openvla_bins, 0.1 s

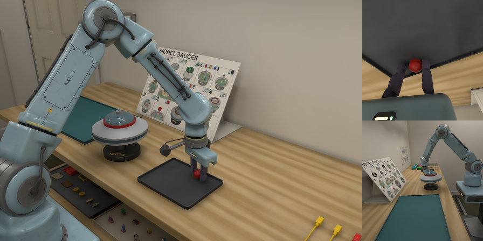R 42 147 976, 1 91 41, -53 -34 77, 36. Base. Camera 552, 0 -91 -41

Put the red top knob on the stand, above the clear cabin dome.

128 128 128 128 127 129 127 128 128 128
